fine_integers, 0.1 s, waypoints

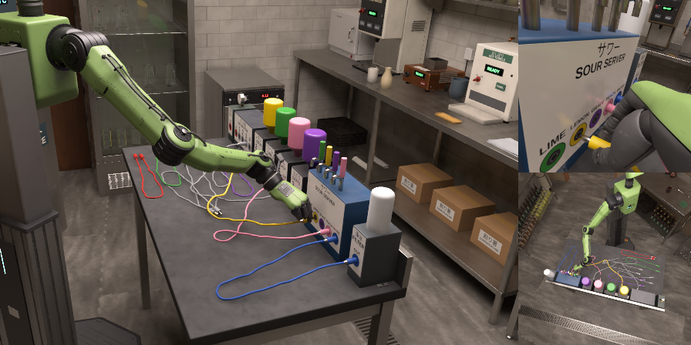R 349 -721 77, 31 -31 -90, -39 -90 17, 5, tips 14 31 124, 16 57 126, 7 45 63, -10 43 56. Base. Camera -892 -1214 845, 80 43 -42, 48 -87 4
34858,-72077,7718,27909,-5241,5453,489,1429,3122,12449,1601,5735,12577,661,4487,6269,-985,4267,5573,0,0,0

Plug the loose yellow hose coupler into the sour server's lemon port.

35230,-72257,7684,27899,-5237,5457,0,1448,4222,12152,1729,4692,12241,655,4456,6314,-982,4252,5592,-4,0,0
